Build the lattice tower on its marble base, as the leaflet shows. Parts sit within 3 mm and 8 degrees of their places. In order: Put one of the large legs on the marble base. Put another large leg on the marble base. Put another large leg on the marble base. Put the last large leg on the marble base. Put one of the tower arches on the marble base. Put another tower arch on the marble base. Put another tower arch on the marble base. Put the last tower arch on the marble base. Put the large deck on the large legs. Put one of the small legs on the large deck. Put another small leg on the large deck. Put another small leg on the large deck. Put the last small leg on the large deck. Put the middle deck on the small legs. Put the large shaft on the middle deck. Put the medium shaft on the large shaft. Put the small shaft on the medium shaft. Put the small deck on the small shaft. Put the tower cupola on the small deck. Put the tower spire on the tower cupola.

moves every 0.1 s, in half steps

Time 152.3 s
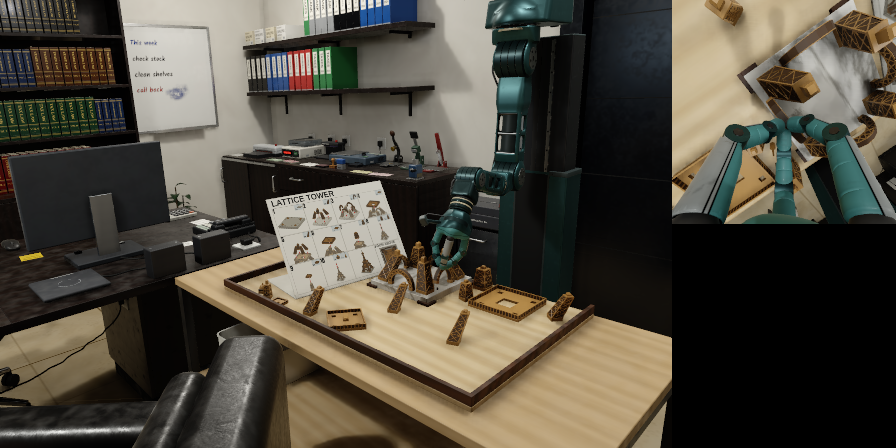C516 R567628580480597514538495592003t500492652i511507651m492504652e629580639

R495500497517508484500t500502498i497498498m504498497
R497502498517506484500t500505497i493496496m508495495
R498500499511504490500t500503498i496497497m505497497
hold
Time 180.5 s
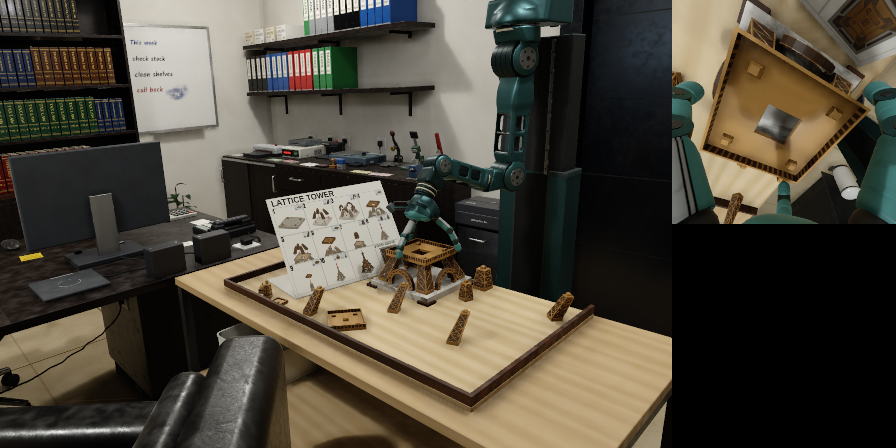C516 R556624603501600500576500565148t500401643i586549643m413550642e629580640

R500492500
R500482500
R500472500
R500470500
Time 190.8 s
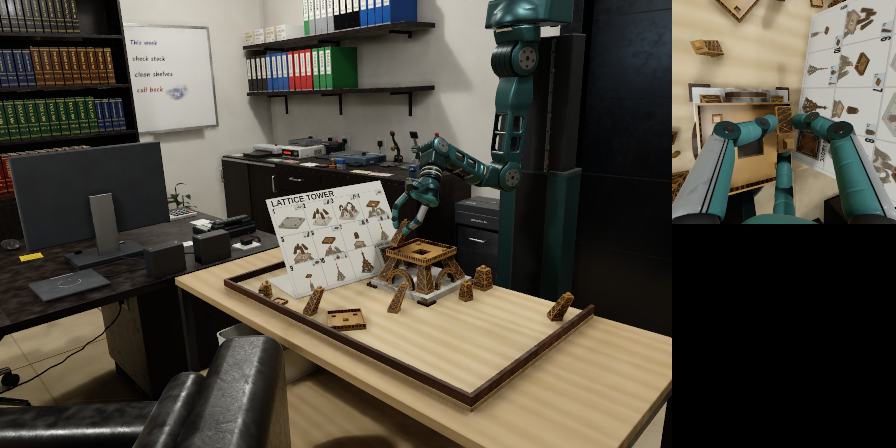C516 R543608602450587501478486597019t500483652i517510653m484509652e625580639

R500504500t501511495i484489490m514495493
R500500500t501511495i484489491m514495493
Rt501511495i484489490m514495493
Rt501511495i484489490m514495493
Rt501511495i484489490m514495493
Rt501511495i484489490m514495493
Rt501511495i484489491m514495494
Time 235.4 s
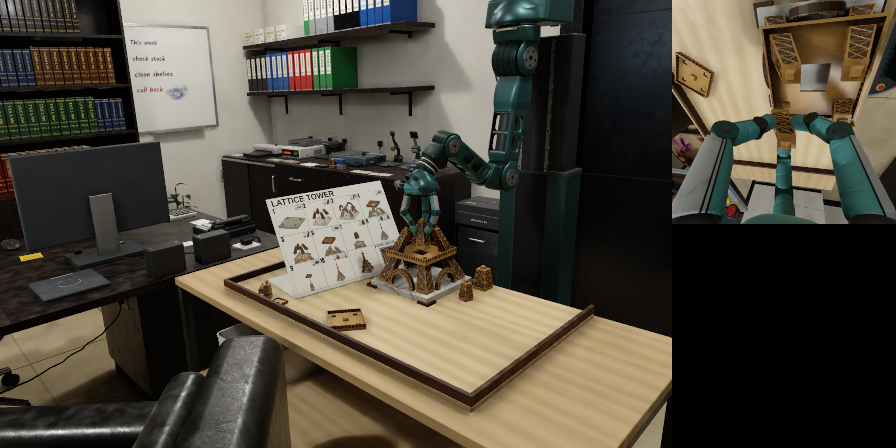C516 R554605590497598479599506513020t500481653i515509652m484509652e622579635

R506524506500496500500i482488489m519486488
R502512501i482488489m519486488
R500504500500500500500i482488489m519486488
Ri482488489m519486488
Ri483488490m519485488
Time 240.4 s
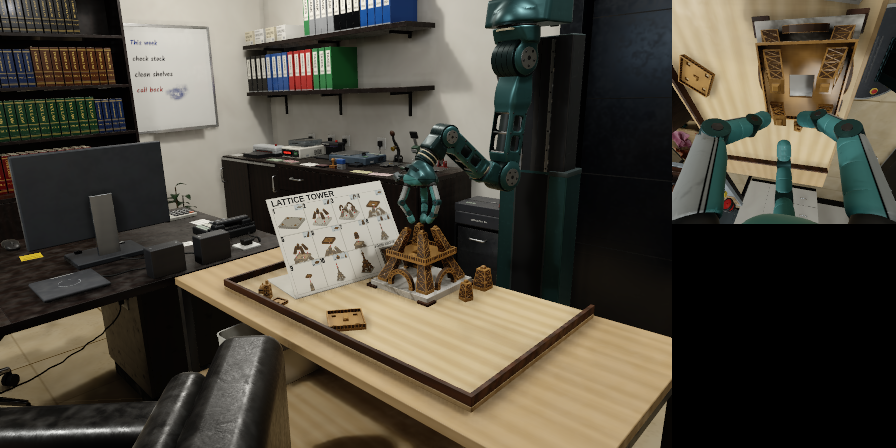C516 R554599597497598478598507516037t500473652i523513652m477513652e624579638

hold
Rt500497500i503502500m497502500
R501492503t500491500i508505500m492504500
R499482506t500486500i512507500m488507500
R495466504498502499500t500483500i515509500m485509500
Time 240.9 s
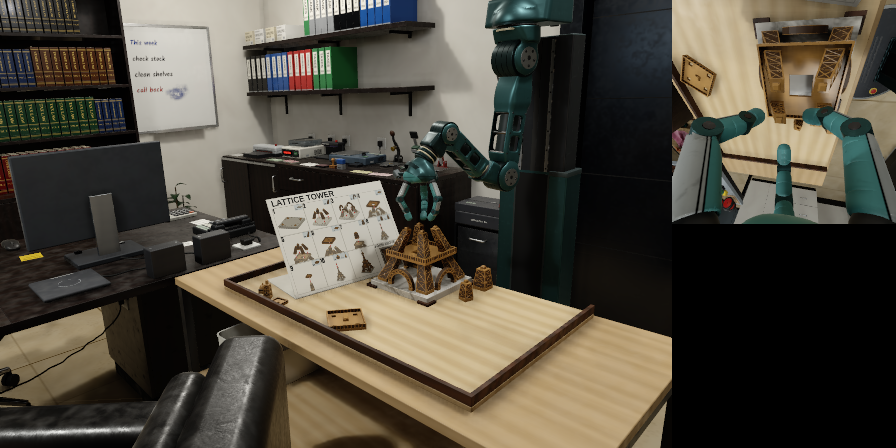C516 R554597598497597478598507516057t500463652i532518653m469518652e623579637

R489454498495504497500t500482500i516509500m484509500
R479448480493506496500t500482500i516510500m483510500
R467450461495506492500t500482500i517510500m483510500
R448454443502502492500t500484500i515509500m485509500
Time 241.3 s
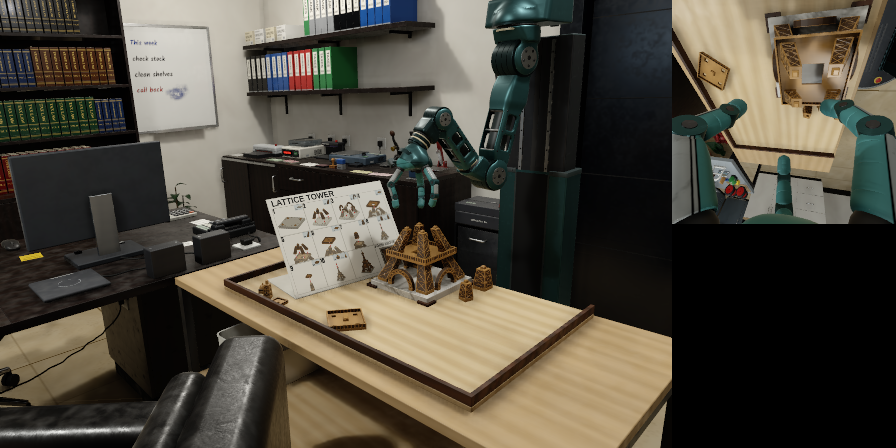C516 R549586592500597474599503512102t500440652i551529653m449530653e612577632

R432460430509498494500t500489500
R420466423515498495500
R418472424519498495500
R420478428519500495500
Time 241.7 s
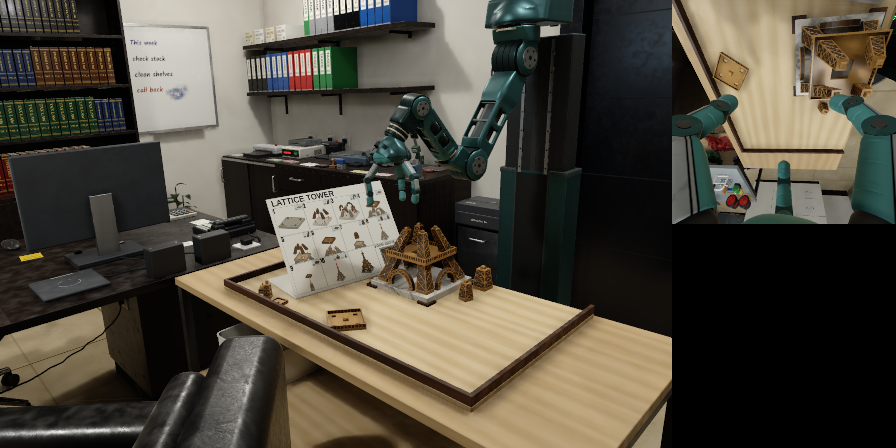C516 R532579576505599486599497514118t500432653i558534653m442534652e591566616

R427482432517504496500
R434484436514506497500
R438486441513504498500
R441486443511504502500
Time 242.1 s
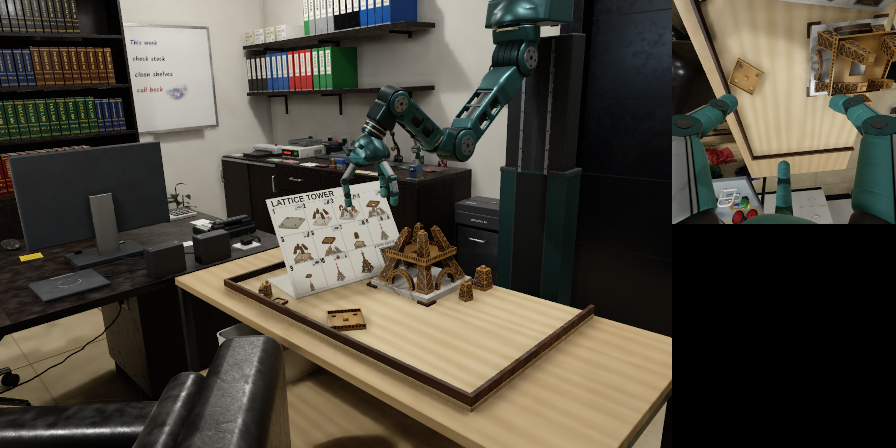C516 R518576563508600497599492510118t500432653i558534653m442534652e579549602

R444486447510504504500
R447488449507502504500
R450488451503502507500
R454488456502502508500
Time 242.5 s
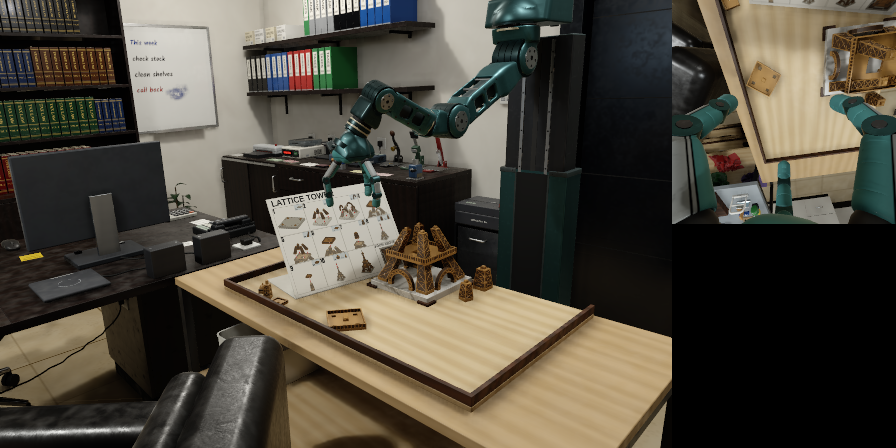C516 R507572552506600502600494507118t500432652i558534653m442534652e571532593

R462488463499500509500
R469490470498500508500
R477492476496500507500
R483494485497500505500
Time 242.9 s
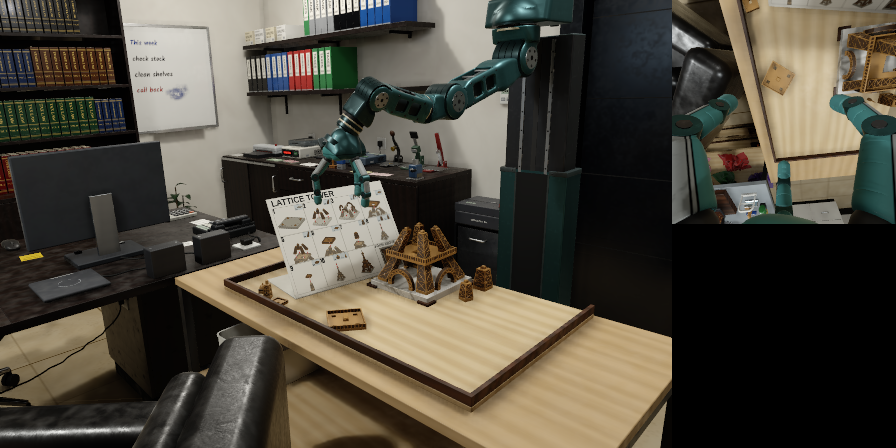C516 R501570546501600501600499507118t500432652i558534653m442534652e568520589

R489498491498500503500
hold
R499500497499500502500
R500500500
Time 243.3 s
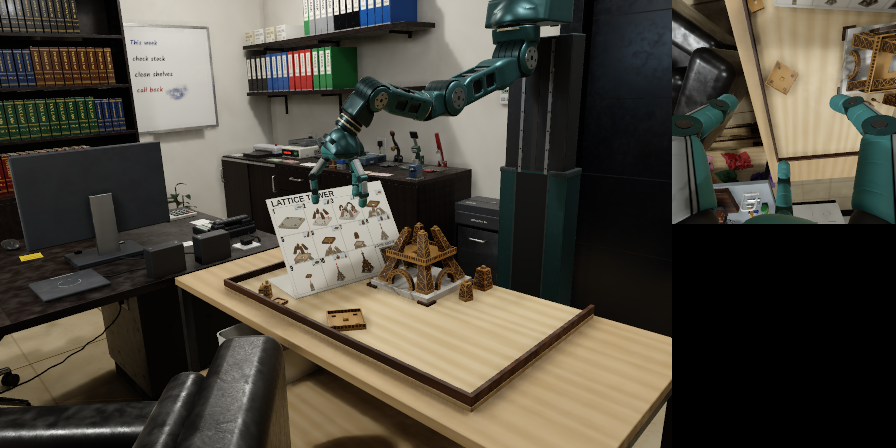C516 R500570545500600500600500507118t500432652i558534653m442534652e568518588

hold
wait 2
R500502500
R500508500e500508500
R500516500e500518500
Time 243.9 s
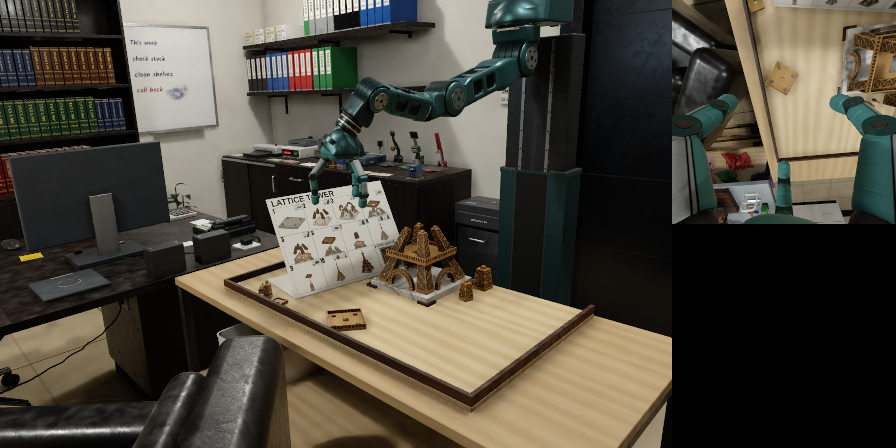C516 R500571545500600500600500507118t500432652i558534653m442534652e568518588

R500526500e500528500
R500534500e500534500
R500542500e500540500
R500548500e500544500
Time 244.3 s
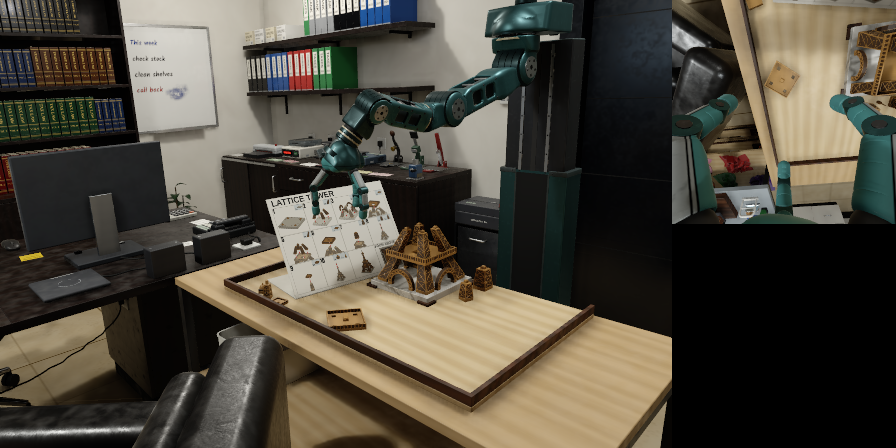C516 R500578545500600500600500507118t500432652i558534653m442534652e568526588

R500552500e500546500
R500548500e500544500
R500544500e500542500
R500540500e500540500
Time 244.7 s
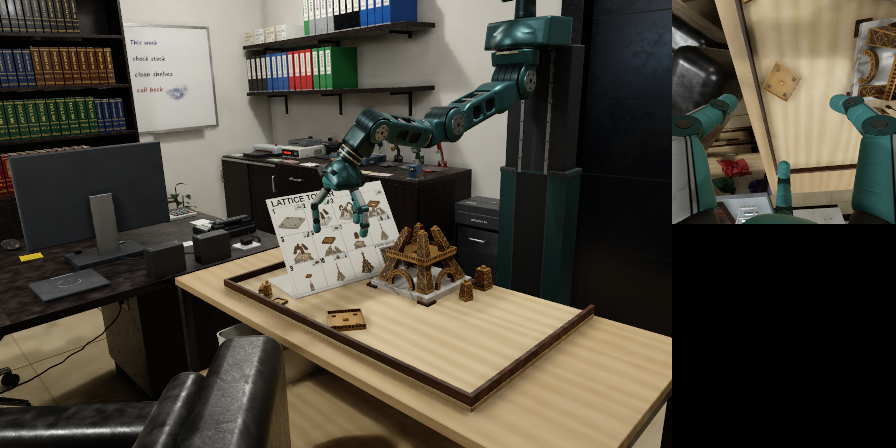C516 R500589545500600500600500507118t500432652i558534653m442534652e568535588

R500538500e500540500
R500540500e500542500
R500542500e500542500
R500540500e500540500
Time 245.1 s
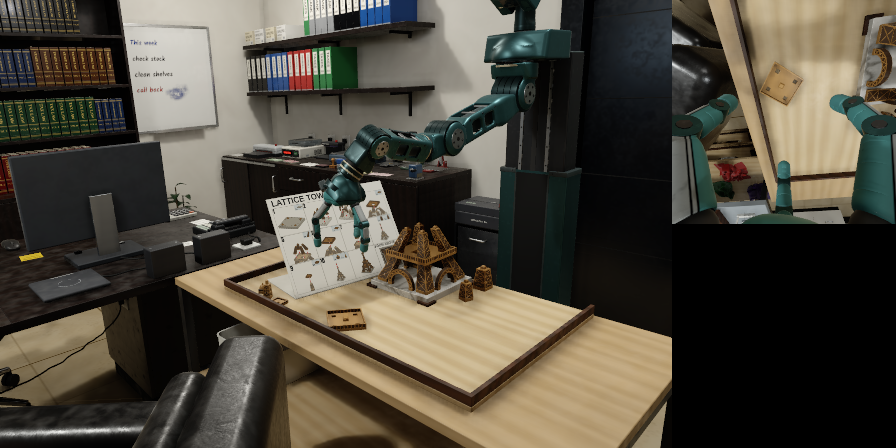C516 R500598545500600500600500507118t500432652i558534653m442534652e568544588

R500538500e500540500
R500542500e500542500
R500540500e500542500
R500542500e500542500
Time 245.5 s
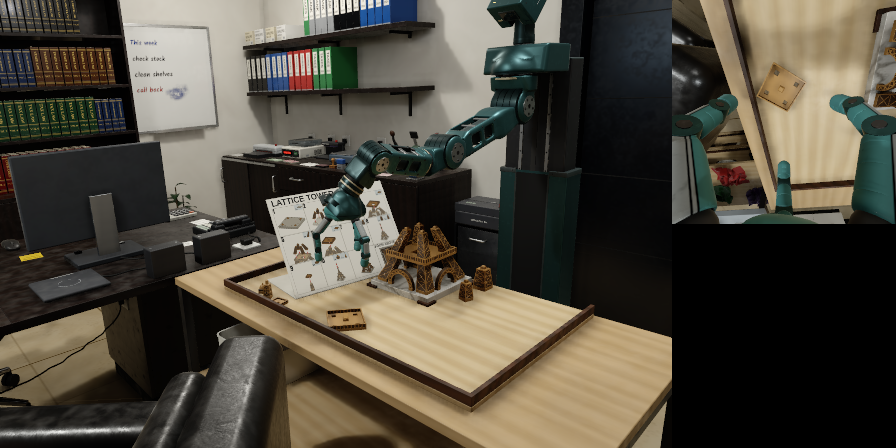C516 R500607545500600500600500507118t500432652i558534653m442534652e568553588

R500540500e500542500
R500542500e500542500
R500542500e500542500
R500542500e500542500
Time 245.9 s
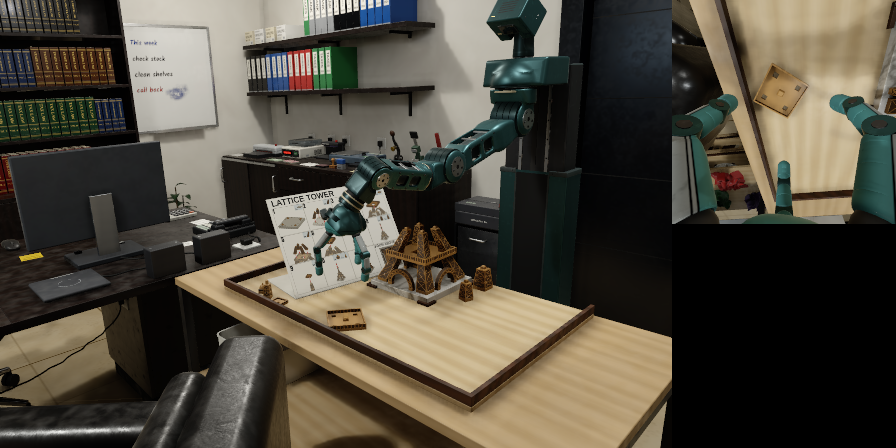C516 R500616545500600500600500507118t500432652i558534653m442534652e568562588

R500540500e500542500
R500542500e500542500
R500544500e500542500
R500542500e500542500
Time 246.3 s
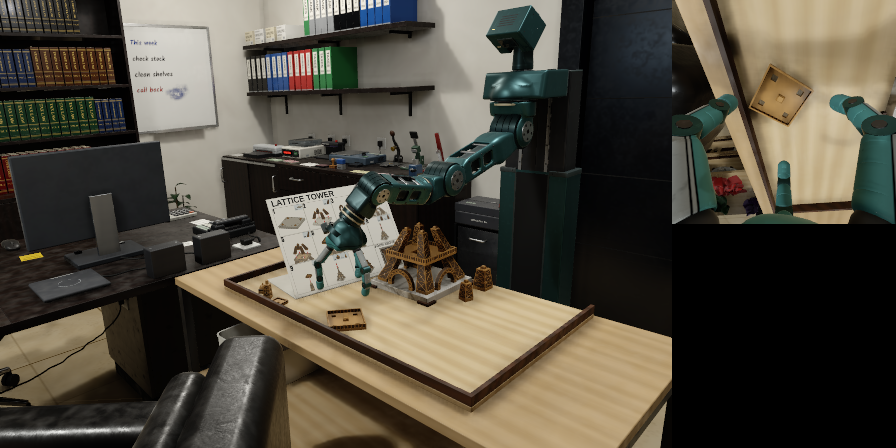C516 R500625545500600500600500507118t500432652i558534653m442534652e568572588

R500540500e500542500
R500540500e500542500
R500540500e500542500
R500534500e500542500
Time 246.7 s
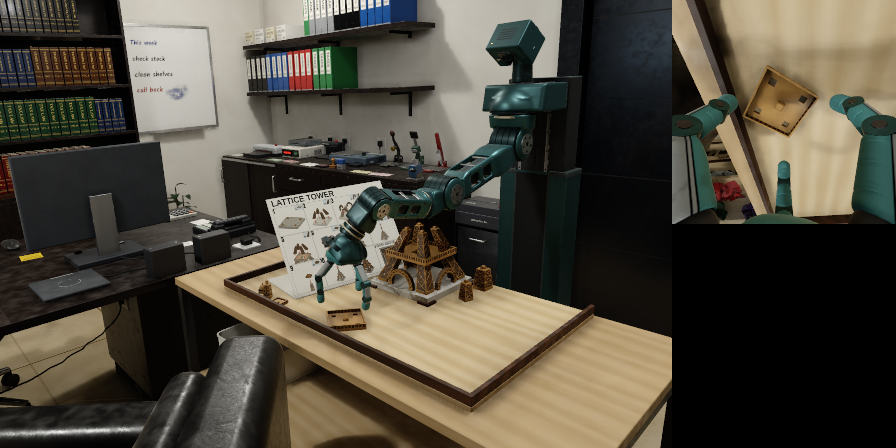C516 R500634545500600500600500507118t500432652i558534653m442534652e568581588

R500526500e500536500
R500518500e500522500
Re500510500
hold
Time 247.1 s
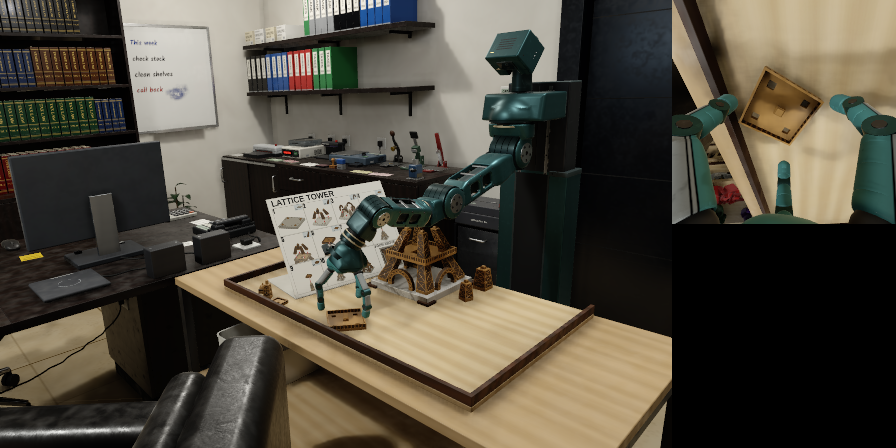C516 R500638545500600500600500507118t500432652i558534653m442534652e568586588

hold
hold
hold
R500506500
R499512502
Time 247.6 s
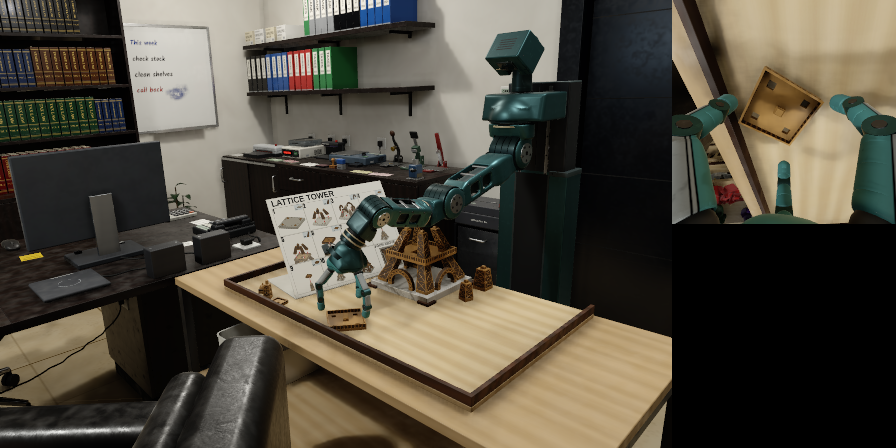C516 R500638545500600500600500507118t500432652i558534653m442534652e568586588

R501520503
R501528503
R499532502
R499532502
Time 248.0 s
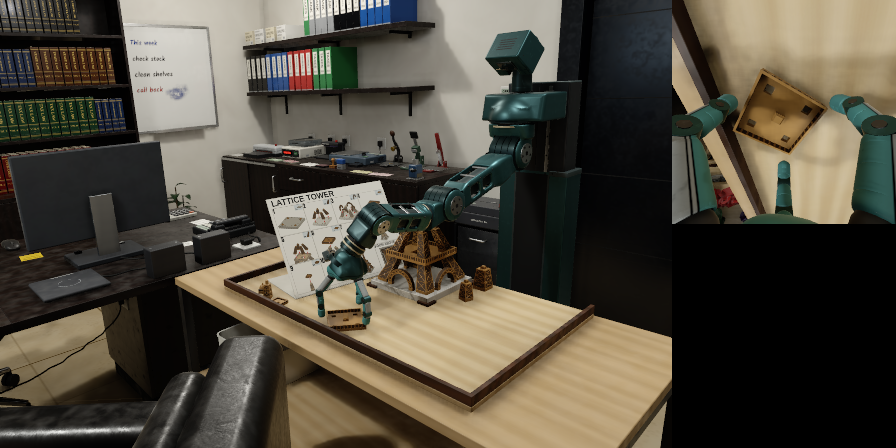C516 R500644545500600500600500507118t500432652i558534653m442534652e568587589

R500524500
R500514500
R500508500
hold
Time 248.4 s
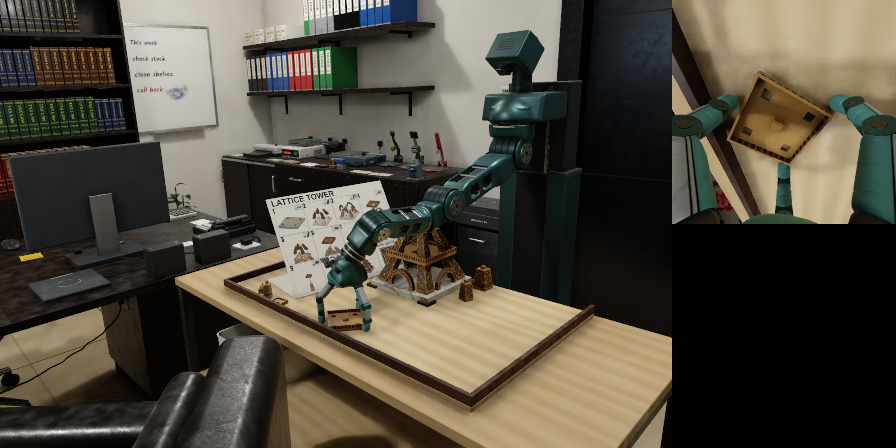C516 R500647545500600500600500507118t500432652i558534653m442534652e568587589

hold
Rt500505500i498499500m502499500
Rt500507500i496498500m504497500
Rt500506500
Ri496498500m505497500
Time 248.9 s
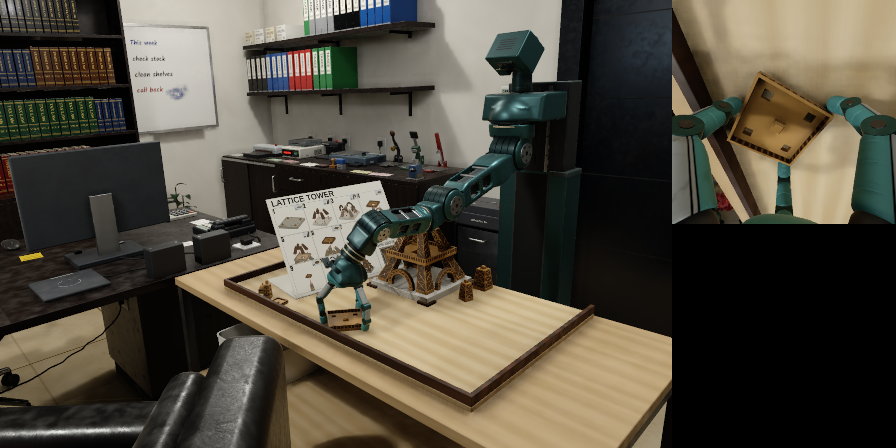C516 R500647545500600500600500507109t500438652i555532653m445532652e568587589

Ri496498500m505497500
Ri496498500
Rt500502500i496498500m501500500
Rt500503500i501500500
Ri495497500m506497500
Rt500509500i486492500m515491500
Rt500515500i477487498m524486498
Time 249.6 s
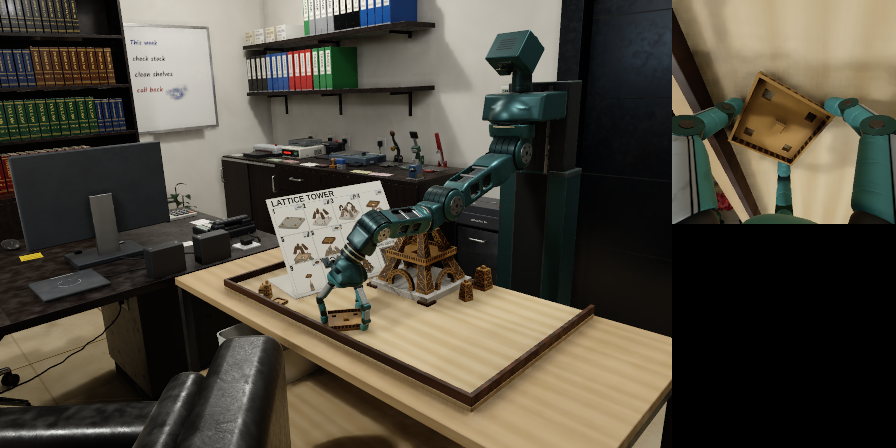C516 R500647545500600500600500507102t500441652i552530653m449530652e568587589

Rt500517499i476486497m524486497
hold
R500496500
R500490500m524487497
R500482500
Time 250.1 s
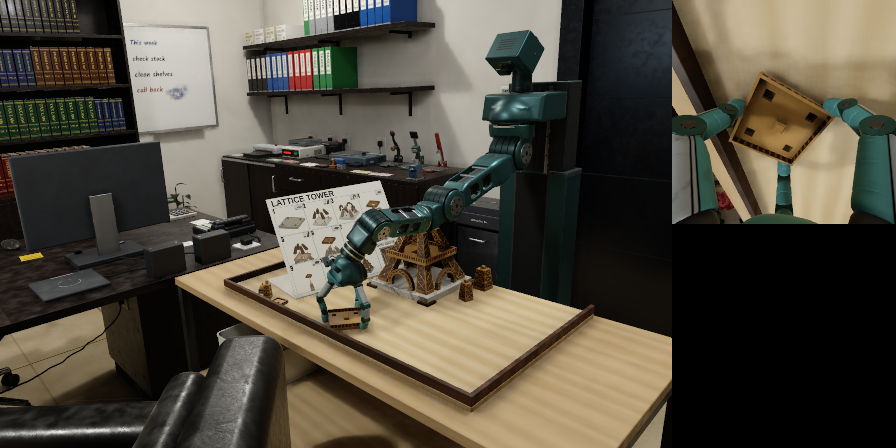C516 R500646545500600500600500507100t500442653i551530653m449529652e568587589

R500478500
R500476500
R500474500
R500480500
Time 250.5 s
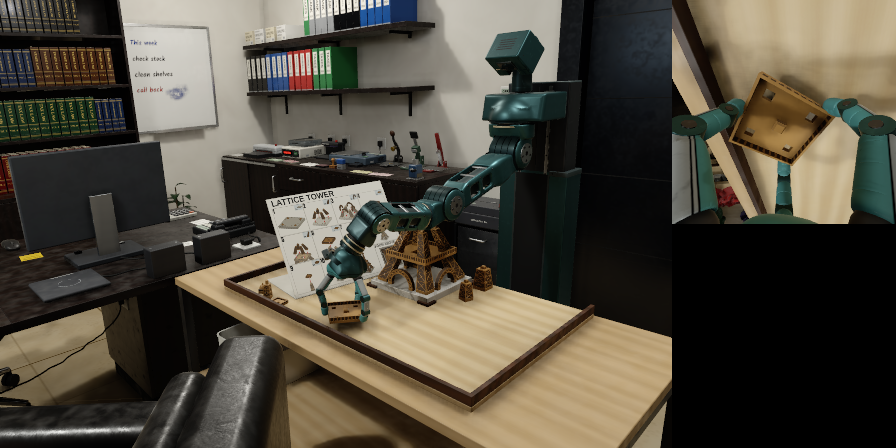C516 R499641545499600500600501507100t500442653i551530653m449529652e568587589

R500486500
hold
R500496500i476488497m524487497
Ri476488497m524487497
Ri476488497m524487497
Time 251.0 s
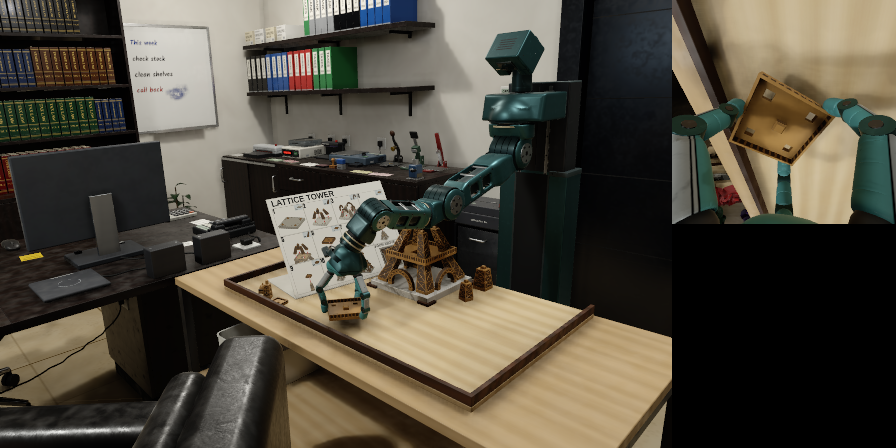C516 R500640545500600500600500507100t500442653i551530652m449529652e568587589

Ri476488497m524488497
R500496500i476488497m525488497
R500488500i476488497m525488497e498484499
R500478500i476488497m525488497e500474500
R500472500i476488497m525488497e500470500
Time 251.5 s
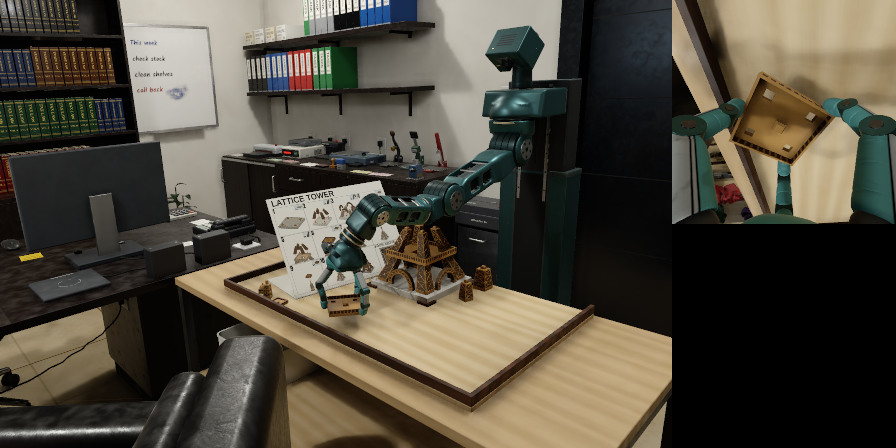C516 R499637545500600500600500507100t500442653i551530652m449529652e568584589

R502468501i476488497m525488497e500468500
R500460500i476489497m525488497e500460500
R500452500i476489497m525488497e498454499
R502446501i476489497m525488497e498452499
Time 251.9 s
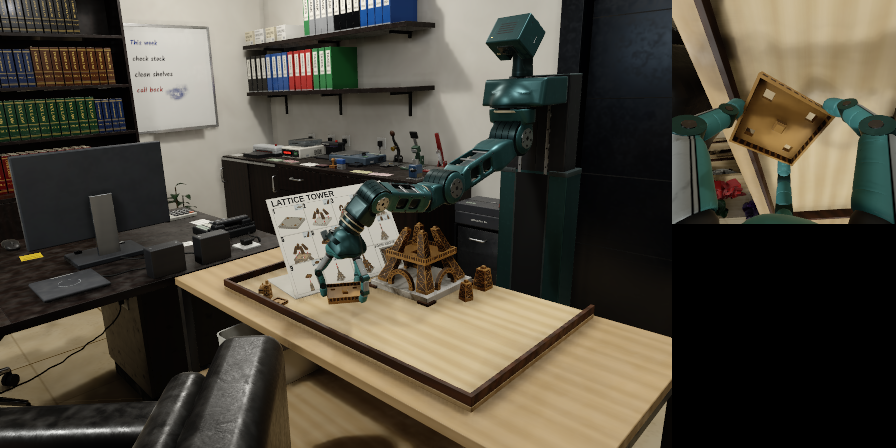C516 R499627545500600500600500507100t500442653i551530652m449529652e568576589

R500444500i476489497m525488497e498452499
R500448500i476489497m525488497e498452499
R502452501i475489497m525489497e500454500
R502454501i475489497m525489497e500454500
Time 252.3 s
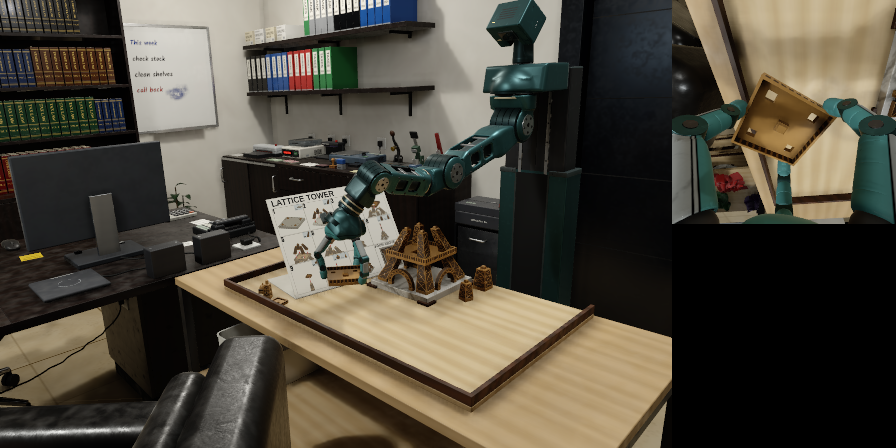C516 R500616545500600500600500507099t500445652i551530652m449529652e568565589

R500456500t500511499i475489497m526488497e500454500
R500456500i475489498m526489497e500454500
R500452500i475489498m526489497e498452499
R500452500i474490498m526489497e500452500
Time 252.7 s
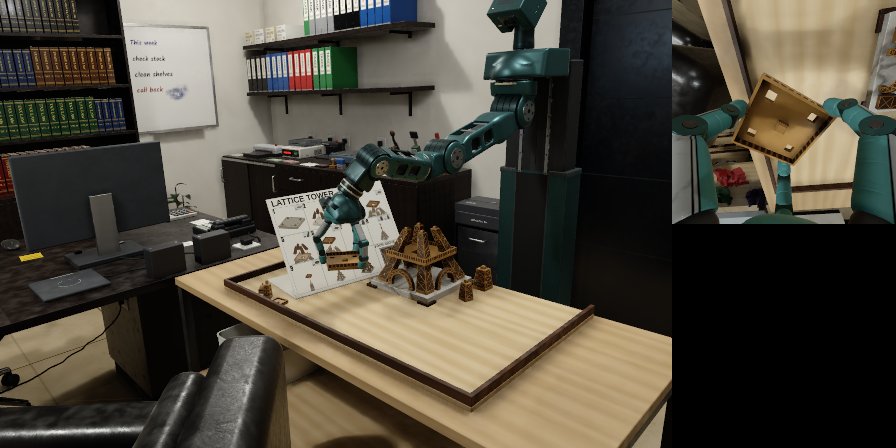C516 R499606545500600500600500507099t500445652i551530653m449529652e568555589

R500456500i474490497m526489497e500454500
R502456501i474490497m526489497e500454500
R502454501i474490497m527490497e500454500
R500452500i474491497m527490496e500454500
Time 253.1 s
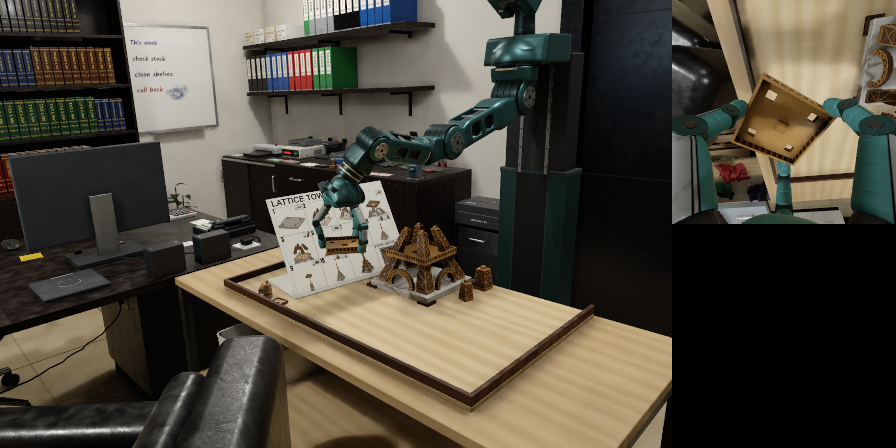C516 R500597545500600500600500507099t500445652i551530653m449529652e568546589

R500454500i474491497m527490496e500452500
R500454500i474491497m527490497e500452500
R500454500i474491497m526491497e500454500
R500454500i474491497m526491497e500454500
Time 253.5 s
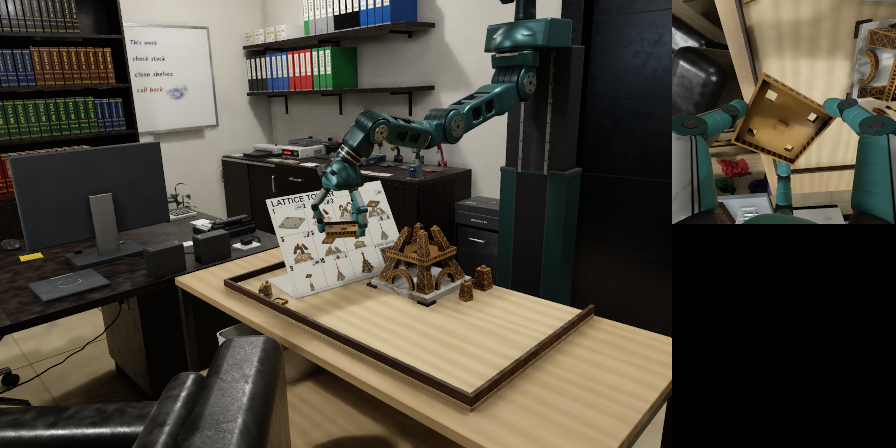C516 R499587545500600500600500507098t500445652i551530653m449529652e568535589

R502452501i473491497m526491497e500454500
R502454501i473491497m526491497e500454500
R500454500i473492497m526491497e500452500
R500454500i473492497m526492497e498452499
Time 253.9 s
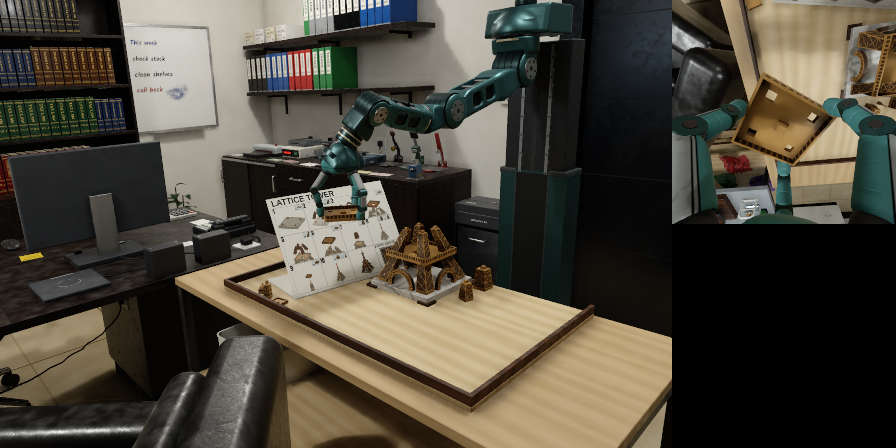C516 R500577545500600500600500507098t500445652i551530653m449529652e568526589

R500452500i473492497m526492497e498452499
R500452500i473492497m527492497e500454500
R500452500t500510499i473492497m527492497e500454500
R502454501i473492497m527492497e500454500
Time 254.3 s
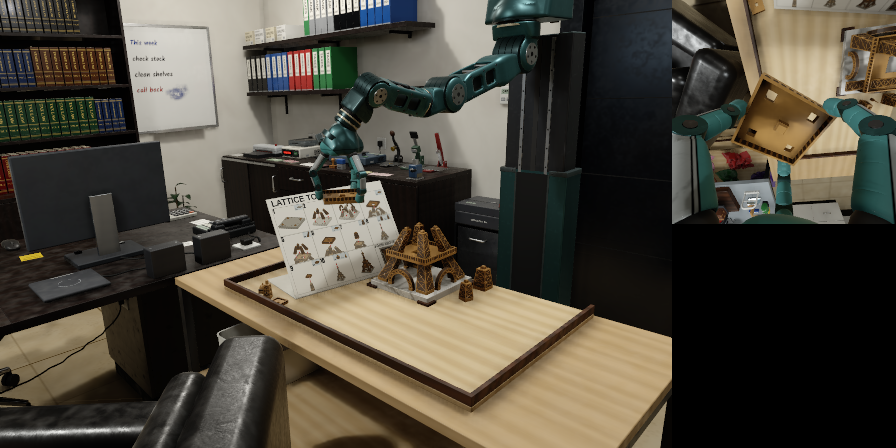C516 R499566545500600500600500507099t500445652i551530653m449529652e568515589

R502458501i473492497m527492497e500454500
R500464500t500510500i473492497m527492497e500456500
R500470500i473493497m527492497e500462500
R500478500i473493497m527493497e498474499
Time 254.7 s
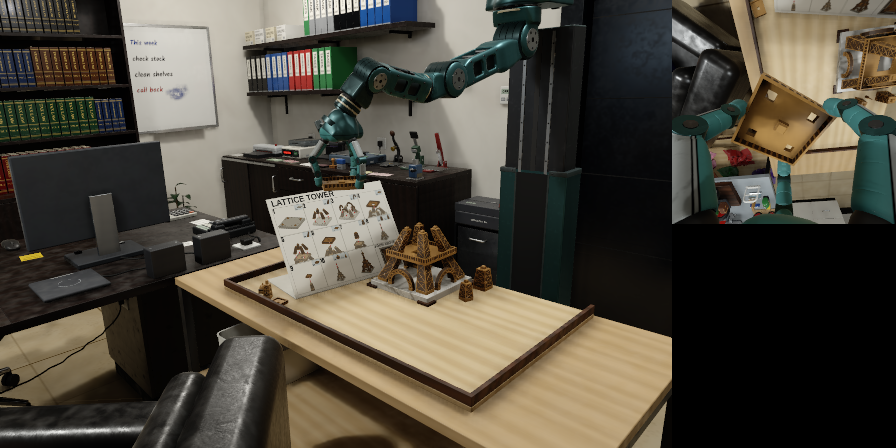C516 R500559545500600500600500507099t500444653i551530653m449529652e568506589

R500486500i473493497m527493497e498486499
R500492500i473493497m527493497
Rt500509499i473493497m527493497
Ri473493497m527493497
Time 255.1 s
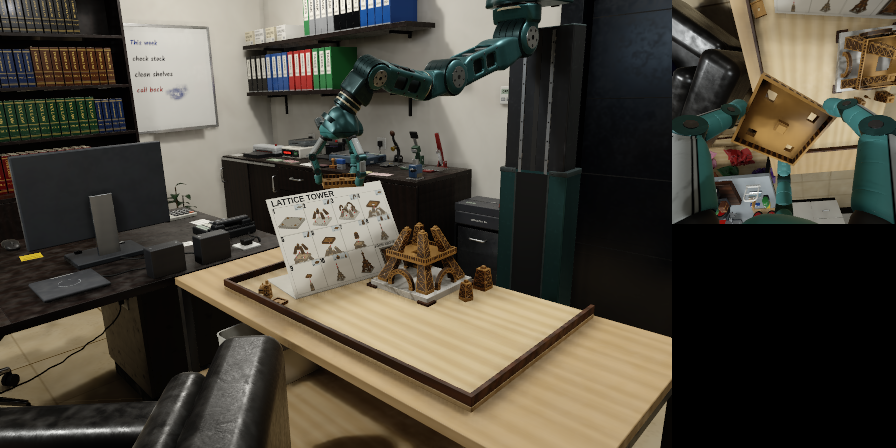C516 R500558545500600500600500507099t500444653i551530653m449529652e568505589

Ri473493497m527493497
Ri473493497m527493497
Ri473493497m527493497
R506498499501500498500i472493497m527493497
R515498498i472493497m527493497
R528500496504498498500i472494497m527494497
